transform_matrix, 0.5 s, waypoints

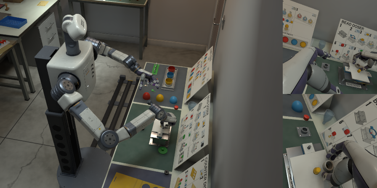R 600 -8 97, -4 5 -100, 74 67 1, 39, tips 15 21 124, 24 73 125, 6 76 125, -10 41 62, -21 40 56. L 448 199 211, 29 -75 -59, -93 -36 0, 96, tips 15 11 123, 23 -101 126, 6 -105 126, -10 -40 66, -21 -39 59. Base. Camera 667 -1271 1405, -14 75 -64, 98 19 2
right matrix: -0.670 0.742 -0.037 0.600 0.740 0.671 0.053 -0.008 0.064 0.008 -0.998 0.097; gripper: 0.039; thumb: 0.015 0.021 0.124; index: 0.024 0.073 0.125; middle: 0.006 0.076 0.125; ring: -0.010 0.041 0.062; little: -0.021 0.040 0.056
left matrix: 0.217 -0.931 0.293 0.448 -0.551 -0.365 -0.751 0.199 0.806 0.002 -0.592 0.211; gripper: 0.096; thumb: 0.015 0.011 0.123; index: 0.023 -0.101 0.126; middle: 0.006 -0.105 0.126; ring: -0.010 -0.040 0.066; little: -0.021 -0.039 0.059
base: 0.000 0.000 0.000

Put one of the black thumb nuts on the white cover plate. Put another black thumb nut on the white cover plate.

right matrix: -0.669 0.742 -0.036 0.611 0.740 0.670 0.054 -0.086 0.064 0.009 -0.998 0.120; gripper: 0.042; thumb: 0.015 0.018 0.124; index: 0.024 0.075 0.125; middle: 0.006 0.075 0.125; ring: -0.010 0.041 0.066; little: -0.022 0.040 0.059
left matrix: 0.208 -0.955 0.212 0.446 -0.735 -0.295 -0.610 0.150 0.645 -0.029 -0.764 0.175; gripper: 0.056; thumb: 0.015 -0.014 0.125; index: 0.023 -0.081 0.126; middle: 0.006 -0.082 0.126; ring: -0.010 -0.040 0.067
base: -0.001 0.000 0.000
